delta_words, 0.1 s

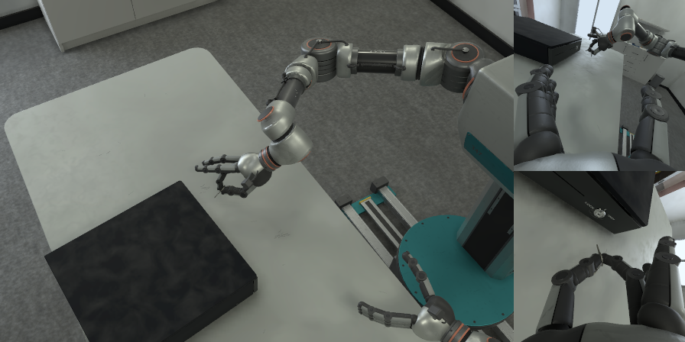R -91 1064 753, -74 67 -7, -64 -65 40, 0, tips 0 -5 144, 23 89 140, 0 7 146, -23 78 145. L 272 997 453, -70 7 71, 68 -24 69, 126, tips 0 76 145, 23 -74 147, 0 -74 147, -23 -74 147. Camera 1123, 0 80 61, 100 1 0

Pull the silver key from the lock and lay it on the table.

R right 1 down 1 away 4 tipnear 5 cw 5 tipright 4t500518490i500501500m500465477r500500500 L left 1 down 6 away 1 tipright 1
